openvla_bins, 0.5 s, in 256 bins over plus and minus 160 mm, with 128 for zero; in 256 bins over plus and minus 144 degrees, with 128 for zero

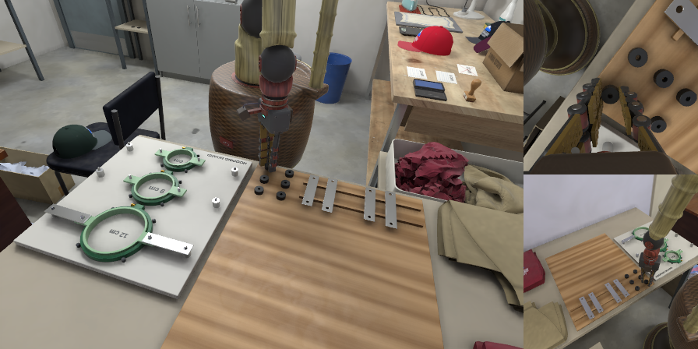R 23 -35 852, -4 77 64, 38 60 -70, 23. Base. Camera 559, 4 -77 -64

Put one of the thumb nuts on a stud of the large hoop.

78 129 58 128 122 123 33 128 128 128
